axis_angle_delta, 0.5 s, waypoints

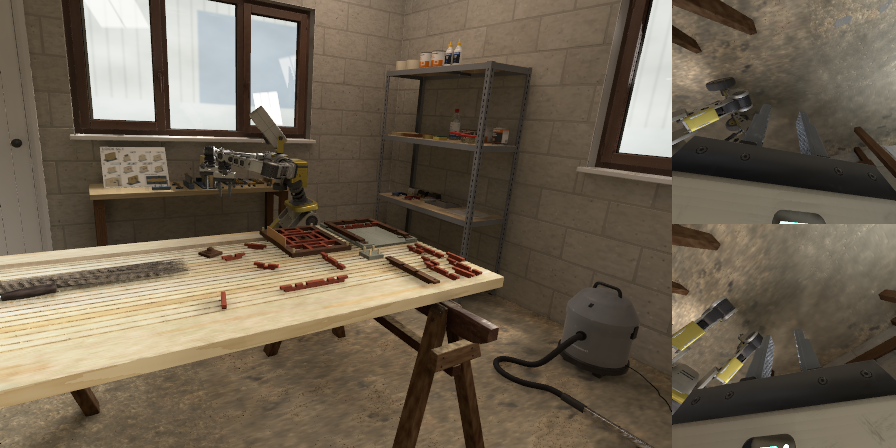R 460 0 857, 0 0 -100, 92 -38 0, 30. L 420 240 858, 0 0 -100, 92 -38 0, 38. Base. Camera 830 2519 1312, -42 -87 -25, -91 42 6

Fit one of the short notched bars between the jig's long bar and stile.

right position: 0.1 -0.1 0.0
left position: 0.0 0.0 0.0
base: 1.2 0.0 1.2
